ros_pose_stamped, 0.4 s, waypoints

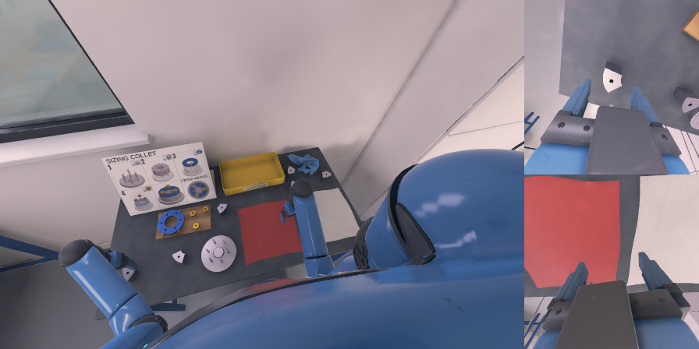R 359 -289 82, 0 0 -100, 0 -100 0, 94. L 411 417 76, -7 1 -100, 5 -100 -1, 72. Base. Camera 98 -28 876, 54 -22 -81, -38 -92 0
right_pose: {position: {x: 0.3590, y: -0.2886, z: 0.0825}, orientation: {x: 1.000, y: 0.000, z: 0.000, w: 0.000}}
right_gripper: {position: 0.0940}
left_pose: {position: {x: 0.4114, y: 0.4169, z: 0.0760}, orientation: {x: -0.999, y: -0.028, z: 0.035, w: 0.006}}
left_gripper: {position: 0.0725}
base: {forward: 0.0000, left: 0.0000, turn_left: 0.000}

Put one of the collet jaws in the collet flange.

right_pose: {position: {x: 0.3590, y: -0.2885, z: 0.0825}, orientation: {x: 1.000, y: 0.000, z: 0.000, w: 0.000}}
left_pose: {position: {x: 0.4130, y: 0.4163, z: 0.0713}, orientation: {x: -0.988, y: -0.155, z: -0.001, w: 0.000}}
